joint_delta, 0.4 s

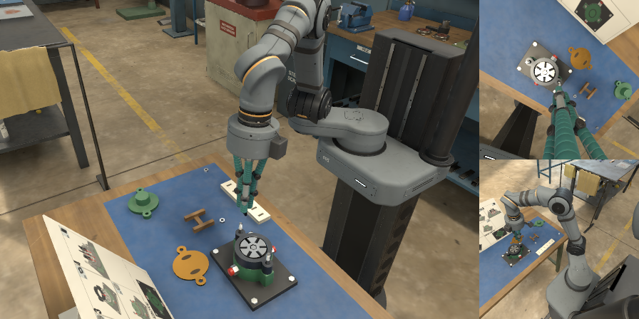R joints 44 -72 16 93 -21 75 -72, 511 72 1023, 11 5 -99, 98 -17 10, 8. Torso joints 718. Base. Camera 863 566 1580, -46 -67 -59, -83 55 2

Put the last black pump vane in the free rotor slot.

R436551601439494533398493 B500500500
